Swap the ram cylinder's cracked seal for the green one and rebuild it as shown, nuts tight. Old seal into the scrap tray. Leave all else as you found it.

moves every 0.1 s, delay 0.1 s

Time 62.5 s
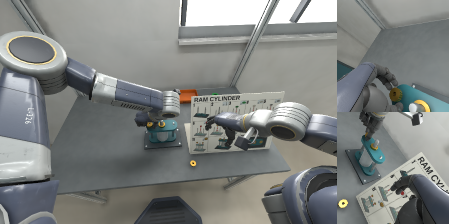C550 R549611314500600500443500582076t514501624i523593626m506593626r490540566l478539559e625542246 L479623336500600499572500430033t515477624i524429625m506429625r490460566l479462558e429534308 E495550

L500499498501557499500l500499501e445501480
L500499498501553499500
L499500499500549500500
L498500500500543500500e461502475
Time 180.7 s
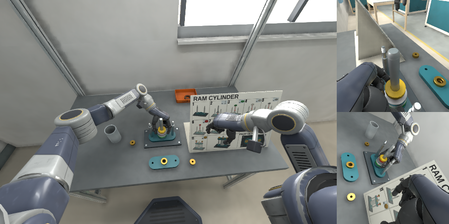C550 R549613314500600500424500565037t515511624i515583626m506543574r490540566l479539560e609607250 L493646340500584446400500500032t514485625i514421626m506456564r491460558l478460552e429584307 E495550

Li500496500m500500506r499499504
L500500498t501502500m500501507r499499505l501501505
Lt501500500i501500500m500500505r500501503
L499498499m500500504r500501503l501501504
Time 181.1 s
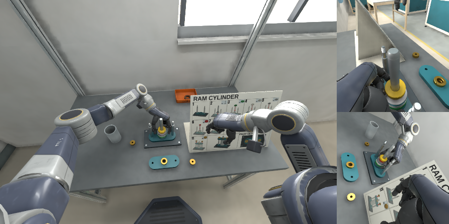C550 R549613314500600500424500565037t515511624i515583626m506543574r490540566l479539560e609607250 L493647340500584446400500500037t515489625i514418626m506457571r490459563l479460556e429584307 E495550

L499490499r500500502l500500502
L499480499r500500502
L500468498l500500501e491483504
L500458499r500500501
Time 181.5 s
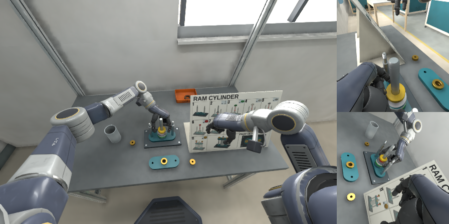C550 R549613314500600500424500565037t515511624i515583626m506543574r490540566l479539560e609607250 L493638340500584446400500500037t515489625i515417626m506457574r490460565l479461559e426580307 E495550

L499450499
L497445498e488475501
L487450497502496500500e476474496
L473460495504491501500
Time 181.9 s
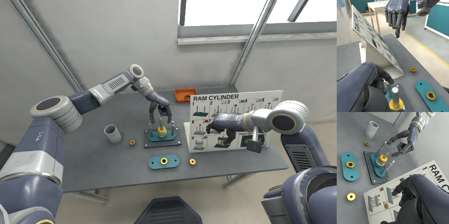C550 R549613314500600500424500565037t515511624i515583626m506543574r490540566l479539560e609607250 L492618340500585447400500499037t515489625i515417626m506457574r490460566l479461560e421572308 E495550

L456477493507484502500
L444492492509480503500e439493459
L439498491510479503500e441493449
L441499490511479503500e449493445
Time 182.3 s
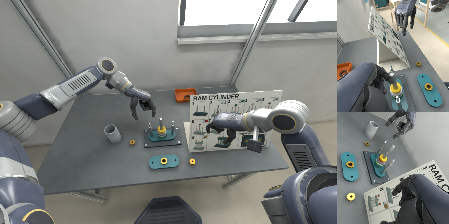C550 R549613314500600500424500565037t515511624i515583626m506543574r490540566l479539560e609607250 L472611338509590458404497474037t515489625i515417626m506457574r490460566l479461560e399566296 E495550

L446499491510480503500e459496445
L453499492508483503500e471499452
L465499494506487502500e481497463
L476500496504491502500
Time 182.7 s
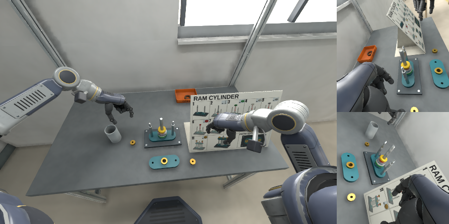C550 R549613314500600500424500565037t515511624i515583626m506543574r490540566l479539560e609607250 L450610335515596475415500447037t515489625i515417626m506457574r490460566l479461560e380564273 E495550

L488500498502496501500
L497499499
hold
hold
hold
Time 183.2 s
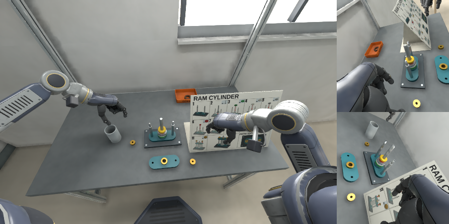C550 R549613314500600500424500565037t515511624i515583626m506543574r490540566l479539560e609607250 L445610335515597479418500443037t515489625i515417626m506457574r490460566l479461560e377563265 E495550

hold
Lt500501500i500499500m500500501
Lt500506501i502493501m499499512
Lt500514500i505485500m499489532
Lt500519499i506481499m499460546
Lt500516498i506485498m501441536
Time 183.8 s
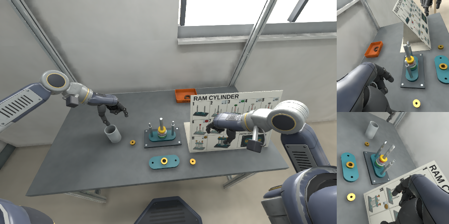C550 R549613314500600500424500565037t515511624i515583626m506543574r490540566l479539560e609607250 L445610335515597479418500443049t515496625i517409627m505456590r490460566l479461560e377563266 E495550

Lm501452516
Lm501474501
hold
Lm500497500
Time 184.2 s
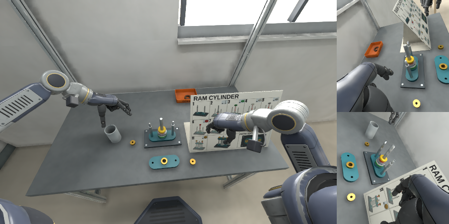C550 R549613314500600500424500565037t515511624i515583626m506543574r490540566l479539560e609607250 L445610335515597479418500443096t515512623i523396625m506397626r490460566l479461560e377563266 E495550

Rt500499500i500501500
Rt500495501i502507501m499501511
Rt500487501i505512501m499510532
Rt500482499i506518499m499538546
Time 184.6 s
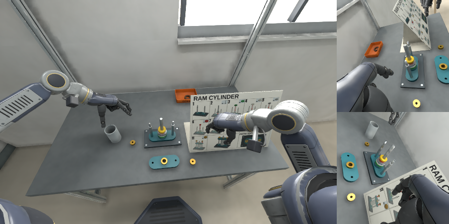C550 R549613314500600500424500565043t515507625i516588626m506543582r490540566l479539560e609607250 L445610335515597479418500443096t515512623i523396625m506394625r490460566l479461560e377563266 E495550

Rt500483498i506512499m501559536
Ri504509498m501543517
Rm501524501
Rm501510499
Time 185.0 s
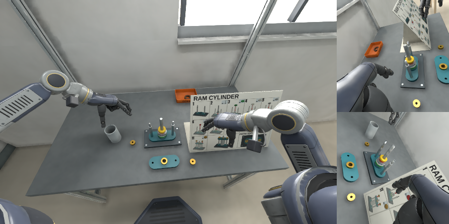C550 R549613314500600500424500565096t515488623i523605625m506599626r490540566l479539560e609607250 L445610335515597479418500443096t515512623i523396625m506394626r490460566l479461560e377563266 E495550

Rm500507499
hold
Rt500506502i500497501m500497500 L500500499500499501500t500498501i501503501m500503500
R492502497500504500500t500510502i500489501m500488500 L497503500501494502500t500490502i501511501m500511500
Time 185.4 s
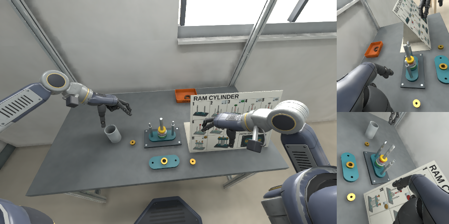C550 R549613314500600500424500565096t515488623i523605625m506606625r490540566l479539560e609607250 L445610335515597479418500443096t515512623i523396625m506394626r490460566l479461560e377563266 E495550

R482505495500509500500i500488501m500487500 L493508500502487503500t500489501i500511500m500511500
R470509492500514500500i500497499m500495500 L487514500503478505500t500494501i500502500m500499500
R461512490500519500500t500502499i500498499m500497500 L483519501503470507500t500494501m500499500r500500499l500500499e493479479
R457513489500521500500t500502499 L482520501504467508500t500501500i500502500m500504500r499500500l501500500
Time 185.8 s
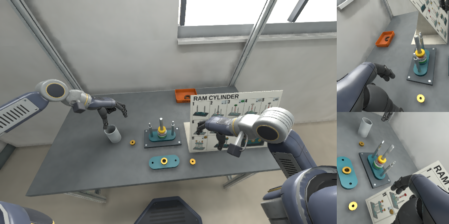C550 R539616312500600500435500576082t515498625i523595625m506594625r490540566l479539560e607609253 L441615336513598485436497423085t515502625i524404626m506401626r490460566l479461560e375561260 E495550

R457513490500521500500t500503500 L483520501504468508500i500502499m500504499l501500500e499476492
R457515491501521500500t500505501i500497501m500497500r500500499 L485520501503469507500t500502498i500501499m500504500r500500501l500500501e499495497
R455520491501521500500t500502500i501500500m500499500r500499500 L485520502503469507500t500498499i500501499m500503500e501509505
R454527491501521500500e447522525 L486517503504471507500t500498500i500501500m500501500
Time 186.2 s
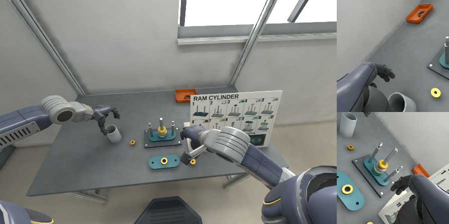C550 R520623308500600499462501593074t515502625i523591626m506591625r490540566l479539560e596616269 L433625337507600495479496402081t515502624i524406625m506406625r490460566l479461560e374553256 E495550

R456534492501518500500i500501500m500501500e452522508 L489512502504478506500t500494501i500505501m500504500r500500499l500500499
R462538493501514500500t500499500e465517499 L493508500502485504500t500498500i500501500m500501500r500499500
R471538496501509500500r500501500
R479534498500506501500 L501500499500498501500i500498500
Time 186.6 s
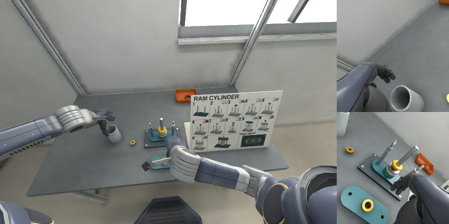C550 R501641305501600500487500599076t515501624i524592626m506592625r490540566l479539560e574625275 L429630338501600500509500400074t515498625i524409625m506408625r490459566l479461559e375560259 E495550

R486526499500503501500 Li500499500
R492516499501502501500
R497507499
R500501499500500500500
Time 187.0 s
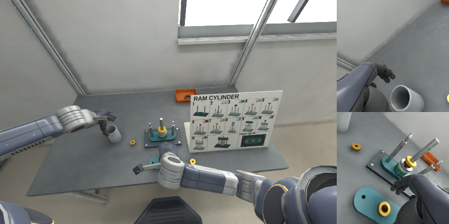C550 R496649305500600500491500600076t515501624i524592626m506592625r490540566l479539560e572627272 L429630338500600500509500400075t515498624i524408625m506408625r490459566l479461559e375560259 E495550

hold
hold
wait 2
R502499500
L502499499
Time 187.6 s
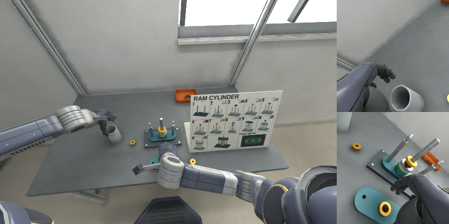C550 R496649305500600500491500600076t515501624i524592626m506592625r490540566l479539560e572627272 L429630338500600500509500400076t515498624i524408625m506408625r490459566l479461559e375560259 E495550

hold
hold
hold
R500510499 L499510500
R500520499 L497520500
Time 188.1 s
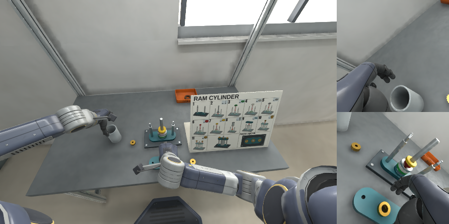C550 R496649305500600500491500600076t515501624i524592626m506592625r490540566l479539560e572627272 L429630338500600500509500400076t515498624i524408625m506408625r490459566l479461559e375560259 E495550

R500520499 L498520500
R501515499 L499515500
R501508499 L501508499
hold
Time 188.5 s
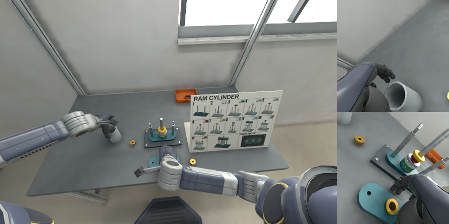C550 R496657305500600500491500600076t515501624i524592626m506592625r490540566l479539560e575626272 L428639339500600500509500400076t515498624i524408625m506408625r490459566l479461559e375566259 E495550

hold
Rt500504500i500497500m500496500 Lt500495500i500504500m500504500
Rt500512500i500489500m500488500 Lt500488500i500512500m500512500
Ri500489500m500488500 Lt500488500i500512500m500512500
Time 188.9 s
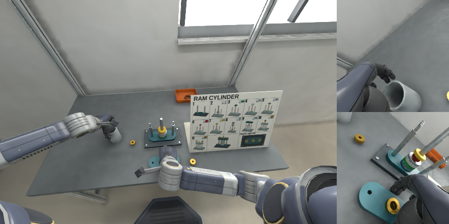C550 R496657305500600500491500600071t515504624i523590626m506589625r490540566l479539560e575626272 L428639339500600500509500400070t515496624i524411625m506411625r490459566l479461559e375566259 E495550

R501500499t500511500i500489500m500488500 Lt500489500i500512500m500512500
Rt500498500i500495500m500501500 Lt500499500i499500500m501500500
Rt500509499m500496499r500500499l500500499 Lt501488499i499503500m500503499r500500498l500500499
Rt501521497i499493499m500491498r500500497l500500497 Lt501476496i499508499m500508497r500500497l501500497
Rt502530494i499488498m500486496l501500497 Lt502472495i499512499m499512497r500500497
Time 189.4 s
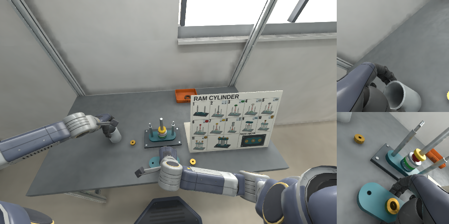C550 R496657305500600500491500600056t515511625i524581626m506581625r490540566l479539559e575626272 L428639339500600500509500400054t515488624i523419626m506419625r490459566l478461559e375566259 E495550

R501499500t502528495i499487498m500486497r500500497 L500498499t501475495i499513498m500513497r500500497l501499497
R501492500t502530494i499484498m499484497r500500497l501501498 L500492500t502472494i499517497m500517496r500500497
R500485500l500500498 L501485500r500500497l500500498e499488501
R500479499r500500497l500500498 L502479499r500500497l500500498e498483500
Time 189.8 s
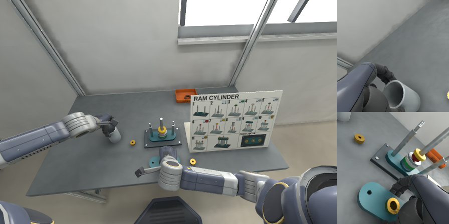C550 R496656305500600500491500600053t515512624i524580625m506580625r490540562l479540555e574626272 L428637339500600500509500400051t515486624i524421625m506420625r490459561l479460555e375564259 E495550

R501477498i499485498m500485496l500500498 L502477498e499482501
R502485498r500500497l500501498 L501485498t502470493i499515498m499515496r500499497l500499498
hold
hold
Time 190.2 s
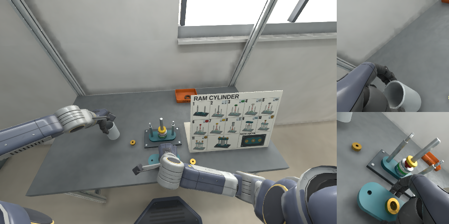C550 R496649305500600500491500600053t515512624i524580625m506580625r491540559l479540553e571627272 L428630338500600500509500400051t515486624i524421625m506420625r490459559l479460553e375559259 E495550

Rr499501498l500501498 Lr499499499l500499499
hold
R501498499 L502498499
Rr500502499 L506491499r500499499
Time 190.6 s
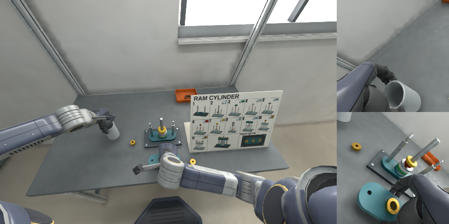C550 R496649305500600500491500600053t515512624i524580625m506580625r490541556l478541551e571627272 L428630338500600500509500400051t515486624i524421625m506420625r490458557l478458551e375559259 E495550

L513481499
L523469499
L531458500e508477522
L537451500e512472527
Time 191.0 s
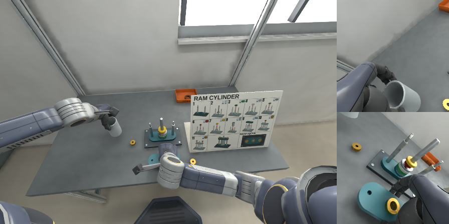C550 R496649305500600500491500600053t515512624i524580625m506580625r490543556l478541551e571627272 L435620338500600500509500400051t515486624i524421625m506420625r490457556l478458551e376556262 E495550

L540448499e516475530
L545452498e520488536
L550458499e528493544
L556469500e537499551
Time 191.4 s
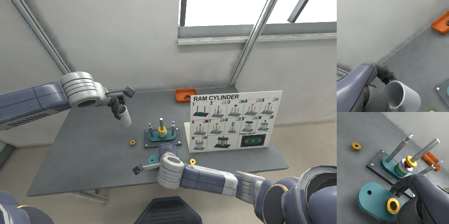C550 R496649305500600500491500600053t515512624i524580625m506580625r490543556l478541551e571627272 L453599338500600500509500400051t515486624i524421625m506420625r490457556l478458551e383546275 E495550

L561480500
L565490500
L565496500e556492542
L553507499e547496530
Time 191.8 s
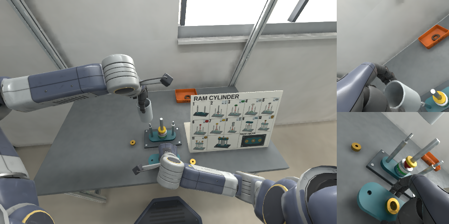C550 R496649305500600500491500600053t515512624i524580625m506580625r490543556l478541551e571627271 L484592339500600499509499400051t515486624i524421625m506420625r490457556l478458551e408543301 E495550

L535519498
L517526498
L505525499
L500517499
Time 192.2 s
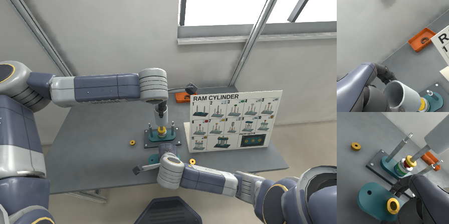C550 R496649305500600500491500600053t515512624i524580625m506580625r490543556l478541551e571627271 L493600339500600499509500400051t515486624i524421625m506420625r490457556l478458551e417546306 E495550

hold
hold
L500509499
L499520499e500510501
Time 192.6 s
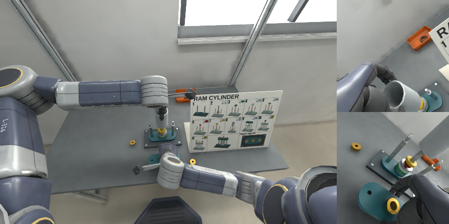C550 R496649305500600500491500600053t515512624i524580625m506580625r490543556l478541551e571627271 L493604339500600500509500400051t515486624i524421625m506420625r490457556l478458551e417549307 E495550

L499528499e498511501
L499530499501500499500e500514501
L500526498
L500521498
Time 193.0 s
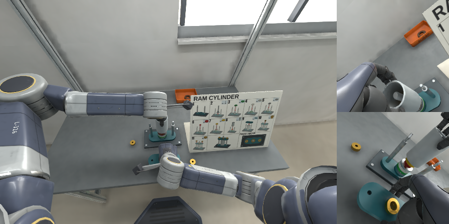C550 R496649305500600500491500600053t515512624i524580625m506580625r490543556l478541551e571627271 L493617339501600500509500400051t515486624i524421625m506420625r490457556l478458551e417554307 E495550

L500517498
L500514499
L500516499
L500519499e504508501
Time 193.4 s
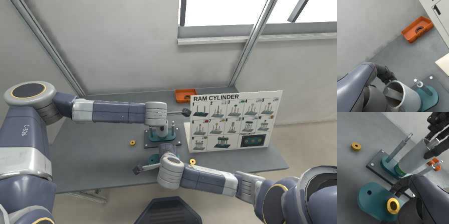C550 R496649305500600500491500600053t515512624i524580625m506580625r490543556l478541551e571627271 L493625339501600500509500400051t515486624i524421625m506420625r490457556l478458551e417559308 E495550

L500518499
L500513499
L500507498
hold
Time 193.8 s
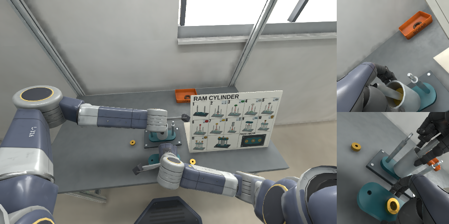C550 R496649305500600500491500600053t515512624i524580625m506580625r490543556l478541551e571627271 L493632339501600500509500400051t515486624i524421625m506420625r490457556l478458551e418563308 E495550

hold
Lt502477496i498512498m500511498
Lt501492500i499504500m500504500
Lt500501500i500499500m500499500
Rt503531494 Lt500502500i501498500m500498500
Lt500503500i501497500m500497500
Lt500504500i500496500m500496500
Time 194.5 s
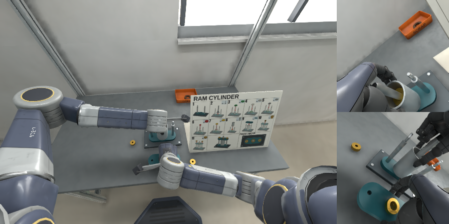C550 R496649305500600500491500600053t515512625i524580625m506580625r490543556l478541551e571627271 L493632339501600500509500400055t515488625i524419625m506418625r490457556l478458551e418563308 E495550

Lt500509500i500491500m500490500r500501502l501502502
Li499493500m500493500r500502506l501503503
Lt500504500m500497500r500502506l500502505
Lr500500502
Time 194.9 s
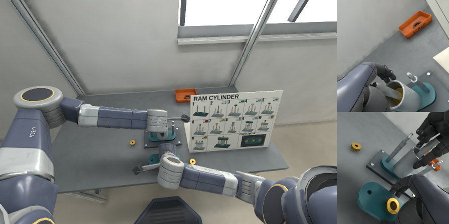C550 R496649305500600500491500600053t516512625i524580625m506580625r490543556l478541551e571627271 L493632339501600500509500400071t515496625i524410626m506410626r490459559l479460553e418563308 E495550

L500498499r500500502l500500503
L500489499r500500502
L500478499l501500502
Re500500500 L499465499r500500502e497480499
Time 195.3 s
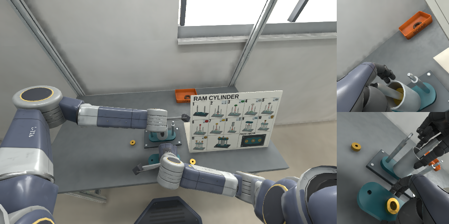C550 R496649305500600500491500600053t516512625i524580625m506580625r490543556l478541551e571627271 L493630339501600500509500400072t515497625i524410626m506410626r490459563l478461557e418563308 E495550

L495459498500501501500r500500502l500500502e494475497
L479468495500504501500l500500501e472479486
Re501500503 L459483491500508500500e452488472
L447495488500510500500e441495459
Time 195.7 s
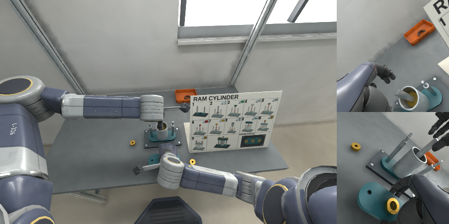C550 R496649305500600500491500600053t516512625i524580625m506580625r490543556l478541551e570627271 L489615338500600501506501400072t515497625i524410626m506410626r490459565l478461559e412553305 E495550

R499497499 L444503488500511500500t500497500i500503500m500504500e442498450
R501489500 L446516488499511500500t500490500i500511500m500512500e448504445
R503476501 L453526489499511500500t500490500i500511500m500512500
R504463503 L466540491500510500500t500490500i500511500m500506500
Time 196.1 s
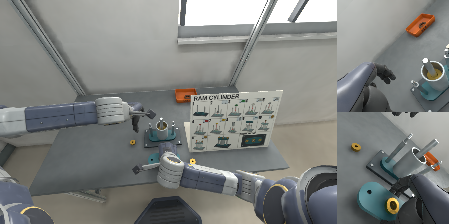C550 R496647305500600500491500600053t516512625i524580625m506580625r490543556l478541551e571627272 L466617334500600500490500400064t515493625i524414626m506415626r490459565l478461559e388553285 E495550

R505456504 L479547494500508500500t500497500i500505500m500505500e487527476
R503466503501500499500 L491534497500504501500t500498500i500503500e494519490
R501480501e486498510 L498516499t500497500e499509498
R498483501501500501500e480510486 L500508499500501500500t500498499i500502499m500502499e500505500
